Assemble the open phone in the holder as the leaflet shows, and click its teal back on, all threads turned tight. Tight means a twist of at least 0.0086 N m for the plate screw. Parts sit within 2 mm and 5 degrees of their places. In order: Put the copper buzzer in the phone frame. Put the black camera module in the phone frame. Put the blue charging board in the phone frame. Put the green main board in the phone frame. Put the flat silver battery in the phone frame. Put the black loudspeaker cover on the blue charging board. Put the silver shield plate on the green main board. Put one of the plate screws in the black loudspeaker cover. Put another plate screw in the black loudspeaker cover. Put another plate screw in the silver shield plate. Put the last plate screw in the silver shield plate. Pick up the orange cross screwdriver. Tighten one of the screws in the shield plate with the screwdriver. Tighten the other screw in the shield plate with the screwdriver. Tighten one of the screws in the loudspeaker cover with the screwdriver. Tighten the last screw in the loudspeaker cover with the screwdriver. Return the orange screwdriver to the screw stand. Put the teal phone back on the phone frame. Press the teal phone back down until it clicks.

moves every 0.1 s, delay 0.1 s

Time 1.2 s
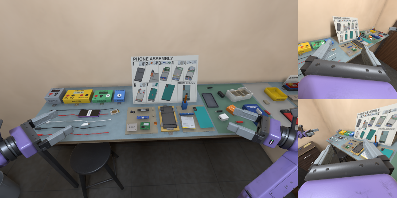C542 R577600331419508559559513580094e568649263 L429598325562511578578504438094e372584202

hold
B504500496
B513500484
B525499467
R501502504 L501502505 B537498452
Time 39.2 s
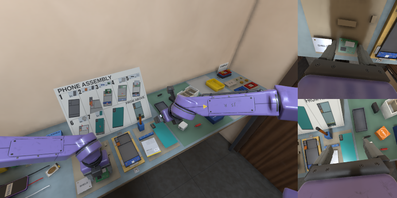C542 R522629358481582554589491545094e605555298 L453662305500600500590500543065e394562266

hold
hold
hold
L500500500500500500493
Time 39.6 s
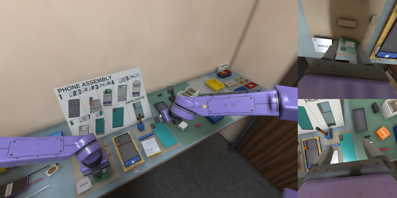C542 R522629358481582554589491545094e606555298 L453662305500600500590500543058e394562266

hold
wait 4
L500493500
L501487502
L506482512
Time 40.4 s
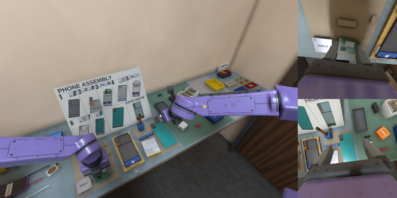C542 R522629358481582554589491545094e606555298 L453661305500600500590500543053e394562265

L512482524
L520487540499499500500
L526493551499498500500
L530498558500496500500
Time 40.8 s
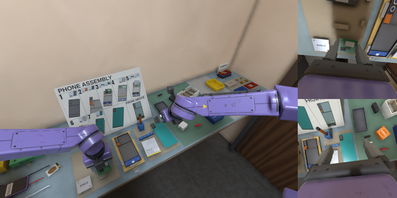C542 R522629358481582554589491545094e606555298 L456656311500600500590500543053e397560268

L530501559500496500500
L529501556501496500500
L526501551
L522502543501498500500
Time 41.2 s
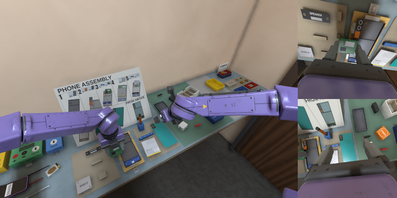C542 R522629357481582554589491545094e605555298 L466655330500600499589501547053e411564278

L517504534
L512507524
L506509515
L503508507
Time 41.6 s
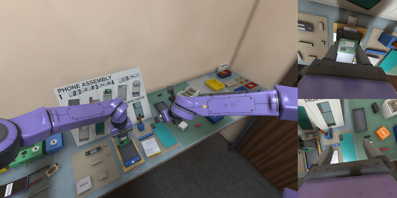C542 R522629357481582554589491545094e605555298 L472657343500600499588501548053e422569284

hold
hold
hold
hold
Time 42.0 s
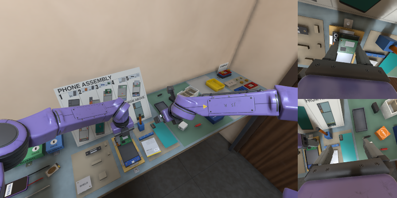C542 R522629358481582554589491545094e605555298 L473659345500600500588500548053e424571285

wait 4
L498500503
L497501505
L496501506
L497502505
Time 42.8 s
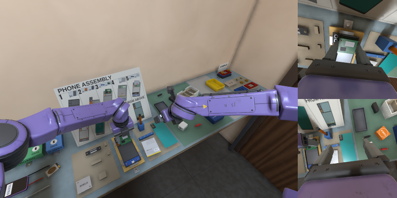C542 R522629358481582554589491545094e605555298 L472659346500600500588500548053e424572285

hold
hold
hold
hold
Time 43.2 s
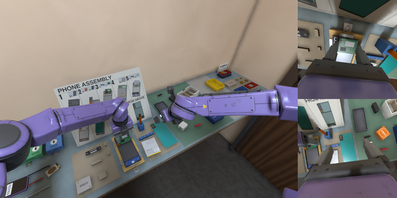C542 R522629358481582554589491545094e605555298 L471659347500600500588500548053e424572285

L500500500500500500507
hold
hold
hold
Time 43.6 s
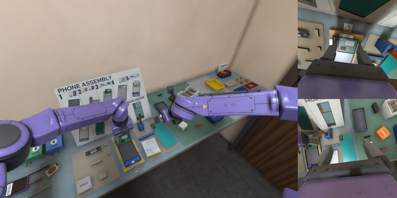C542 R522629358481582554589491545094e605555298 L471659347500600500588500548060e424572285

R498502498499500499500 L499497499
R496506495497500499500 L499491499
R492513490494501498497 L493487494501500500500
R488519485491502497500 L484485487
R485524481487503496496 L472486477505500500503
